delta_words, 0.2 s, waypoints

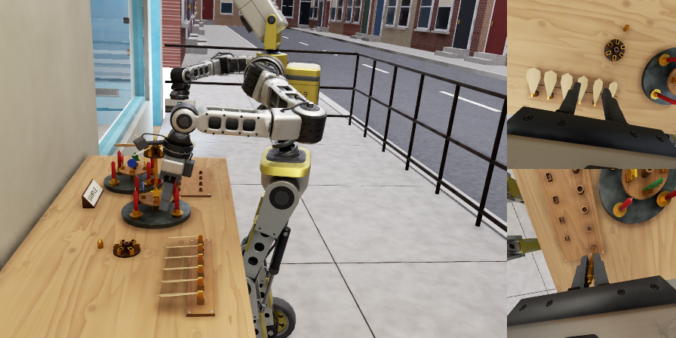R -258 449 1704, 2 98 -21, -99 0 -11, 9. L -187 438 1005, -21 98 -2, -6 1 100, 40. Base. Camera 610, 2 33 95, 100 -5 0

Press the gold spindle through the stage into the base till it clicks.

R up 12 tipaway 0 close 9 L right 0 B500500500
